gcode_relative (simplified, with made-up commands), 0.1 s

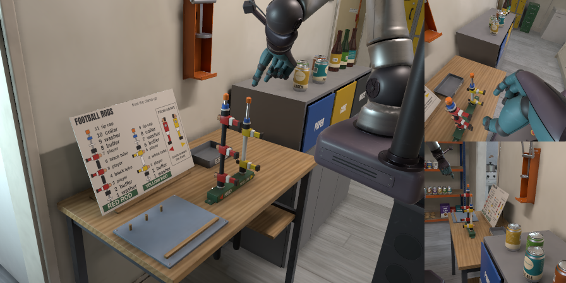R 339 158 406, 43 9 -90, 21 -98 0, 29, tips 15 17 124, 15 77 125, 6 43 74, -10 40 66, -21 39 59. Base. Camera -320 894 652, 69 -60 -41, -64 -77 4

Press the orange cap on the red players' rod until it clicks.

M2
